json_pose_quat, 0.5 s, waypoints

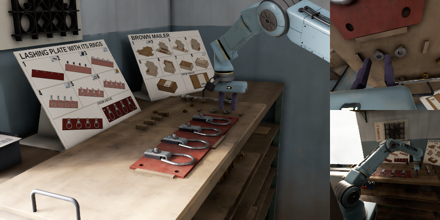R 598 -391 861, -1 -1 -100, 100 0 -1, 32. Base. Camera 256 816 1187, 41 -87 -26, -91 -42 -2
{"arm": {"position": [0.598, -0.391, 0.861], "rotation": [0.001, -0.707, -0.707, 0.006], "gripper": 0.032}, "base": [0.000, 0.000, 0.000]}

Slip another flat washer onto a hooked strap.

{"arm": {"position": [0.598, -0.391, 0.850]}}
